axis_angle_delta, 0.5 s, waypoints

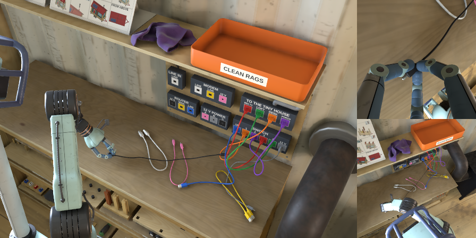R 404 218 44, 21 -55 -81, -74 -63 24, 7, tips 0 -13 146, 8 4 145, -10 8 146. Base. Camera -350 -594 1298, 61 37 -70, 52 -86 0

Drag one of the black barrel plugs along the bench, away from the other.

position: 0.0 0.0 0.0; gripper: 0.0; thumb: -0.1 0.9 -0.4; index: 0.0 0.0 0.0; middle: 0.6 -1.1 -0.6
base: -0.1 1.9 0.0
